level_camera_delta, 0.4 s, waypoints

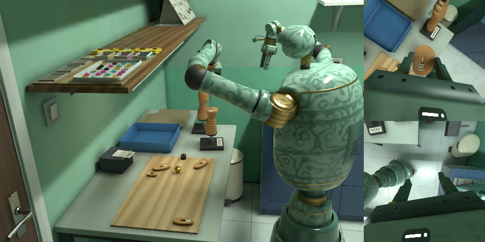R 434 521 2021, -23 97 -10, -8 9 99, 70. L 89 506 1675, -10 88 46, 98 1 19, 53. Base. Camera 843, -2 38 93, 100 5 0

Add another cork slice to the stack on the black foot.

R500500500 L523515524503529499495 B500500500
